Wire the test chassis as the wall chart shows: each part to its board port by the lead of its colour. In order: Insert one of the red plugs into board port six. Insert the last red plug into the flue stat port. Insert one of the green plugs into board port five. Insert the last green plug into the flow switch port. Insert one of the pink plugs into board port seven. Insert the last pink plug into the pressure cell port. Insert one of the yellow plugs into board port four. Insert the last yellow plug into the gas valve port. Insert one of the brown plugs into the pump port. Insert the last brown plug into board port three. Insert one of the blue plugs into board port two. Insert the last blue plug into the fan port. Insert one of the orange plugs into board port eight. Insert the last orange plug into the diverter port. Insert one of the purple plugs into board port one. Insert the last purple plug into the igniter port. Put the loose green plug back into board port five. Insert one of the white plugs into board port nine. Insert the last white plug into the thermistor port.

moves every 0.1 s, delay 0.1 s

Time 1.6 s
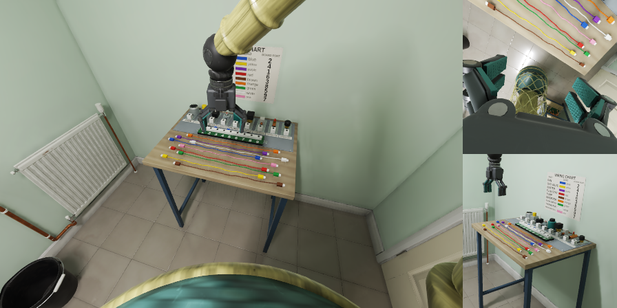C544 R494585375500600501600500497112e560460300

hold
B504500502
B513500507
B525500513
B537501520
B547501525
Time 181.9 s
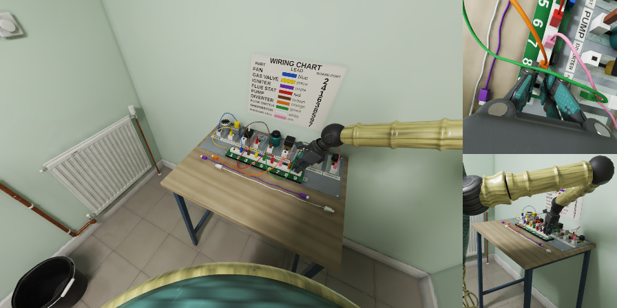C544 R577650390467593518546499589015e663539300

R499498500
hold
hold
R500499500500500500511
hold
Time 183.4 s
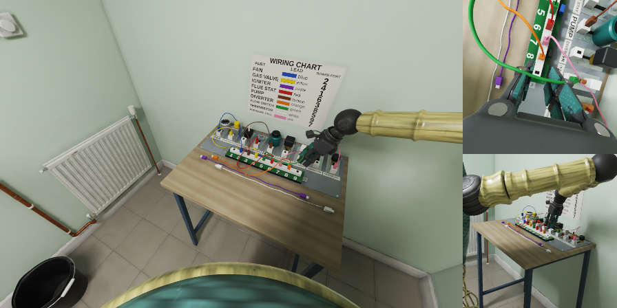C544 R582630387469593518550500586032e668533288

R474481507489526496505e472466527
R468490510488529496500
R466494510489529496505
R466494509489530496500
R466494509489530496503e454473535
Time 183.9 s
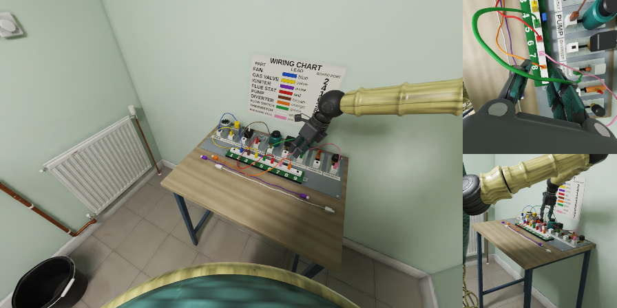C544 R568622391482598511586510551043e647514306

R465495509489529496500e455479533
R466497510489529498503e456483531
R466498510489530499500e458488528
R465499509489530500500e462493526
R464500510489530501503e466497524
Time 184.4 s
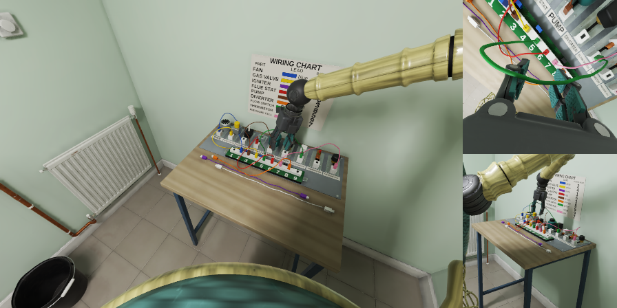C544 R549620396489599497599511493049e624505322

R464501510490529503505e471501521
R465503510491529504500e476504518
R465504510491530506503
R465505510492530507500
R465507510493529508503
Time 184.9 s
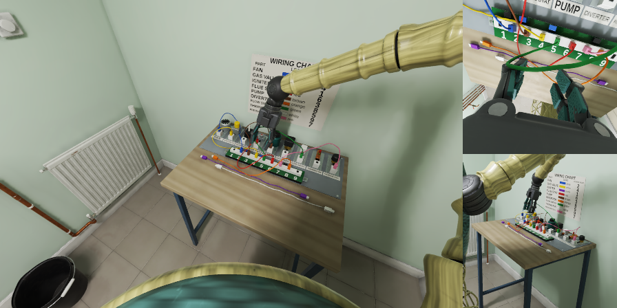C544 R532621401479597487582510444057e612506330

R465509510494529509500e492511511
R465510511494530511500
R467511511495529512500
R467511510496529511500
R466511510497529511500
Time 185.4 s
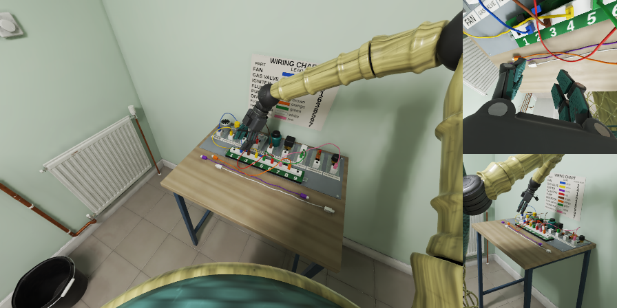C544 R510627408455589494532510406060e604511337

R466512510497529512500e493508507
R467512510497529512500e491508508
R470514510498528512500
R472517509498525512500
R477522506499520511500
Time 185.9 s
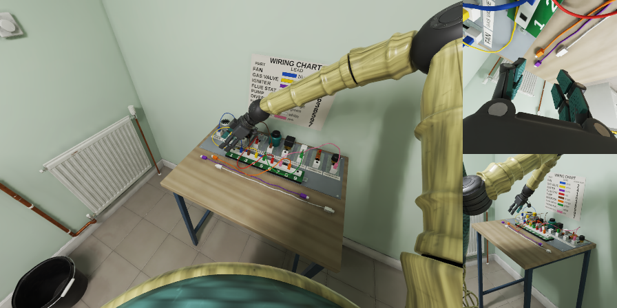C544 R492634413440578517477504403060e597516343

R485528505501514511500
R493528503502508509500
R498523500503503506500
R499513499503500504500
R500505499
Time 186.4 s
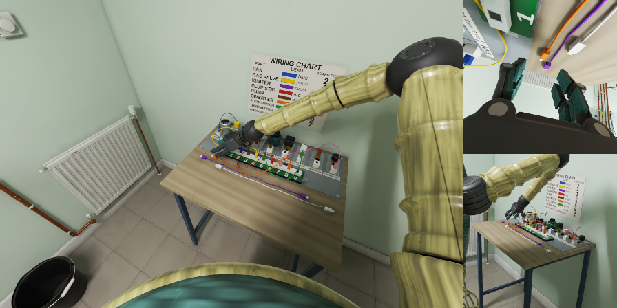C544 R486646415433568529460499409060e600530347

hold
hold
hold
hold
hold
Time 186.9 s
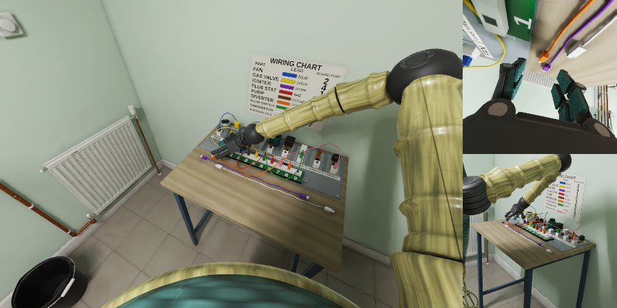C544 R486647415432567530460500408060e603534348

hold
R497502500501503503492
R495504501503506506477
R494506502505507508500
R492506503506508510484
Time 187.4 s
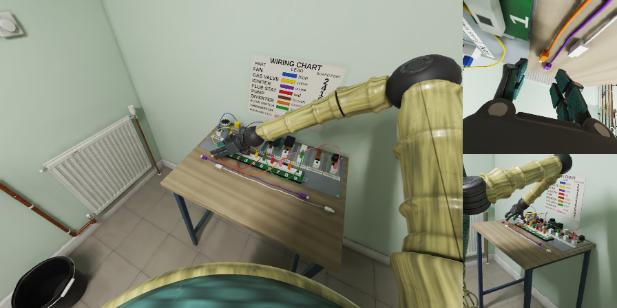C544 R486648416430563534456500410044e606538348

R492508502506508510500
R493508501506507509495
R495508501504505506500e509532500
R497510501502503504500
R497510501
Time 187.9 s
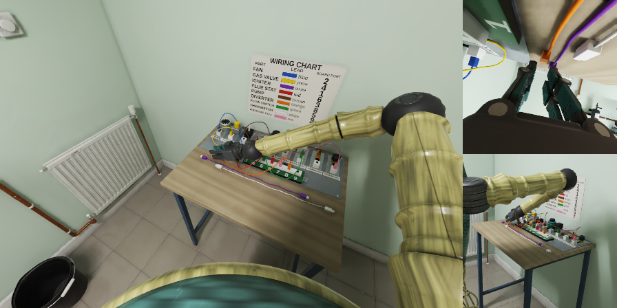C544 R481652417427548549445500417023e614560348

R498510501
hold
hold
hold
R500500499500500500484
